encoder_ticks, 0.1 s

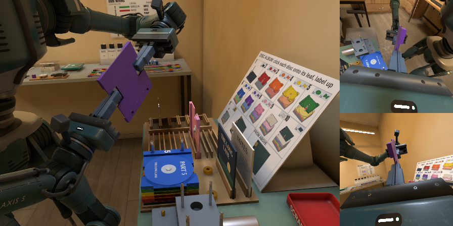R joints 60 37 -116 112 62 58 -17, 320 37 242, 20 84 50, 97 -24 1, 0. L joints 57 67 -55 119 133 -67 -64, 343 129 294, -21 -84 -50, -97 25 -1, 0. Torso joints 405. Base. Camera 603 -435 421, -28 88 -39, 96 29 -5
2732,2469,734,3324,2758,2712,1856,0,2691,2809,1422,3398,3556,1283,1317,0,405,0,0,2048

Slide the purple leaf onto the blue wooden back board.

2732,2469,733,3324,2757,2712,1856,0,2691,2809,1422,3400,3555,1285,1318,18,405,0,0,2048
